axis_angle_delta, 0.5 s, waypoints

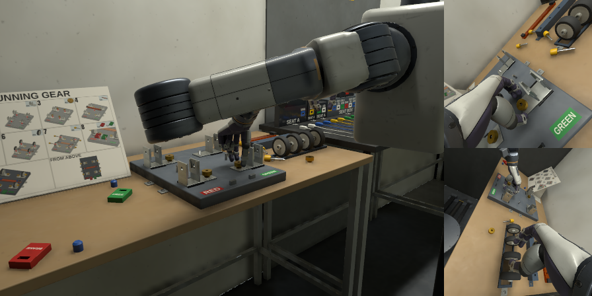R 395 -290 991, 0 0 -100, 47 88 0, 36, tips 15 21 124, 24 73 125, 6 72 125, -10 40 66, -22 39 60. L 447 111 881, 0 0 -100, -92 40 0, 43, tips 15 -18 124, 23 -76 125, 7 -76 125, -10 -40 66, -21 -40 59. Base. Camera -167 830 1164, 66 -70 -25, -73 -68 -2

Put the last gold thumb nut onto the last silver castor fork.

right position: 0.0 0.0 0.0; gripper: 3.6; thumb: 0.0 0.0 0.0; index: 0.1 0.0 0.0; ring: 0.0 0.0 0.0; little: 0.1 0.0 -0.1
left position: -2.1 -8.2 7.0; rotation: -0.03 0.01 1.00 3.9; gripper: 4.3; thumb: 0.0 0.0 0.0; index: 0.0 0.0 0.0; middle: 0.0 0.0 0.0; ring: 0.0 0.0 0.0; little: 0.0 0.0 0.0
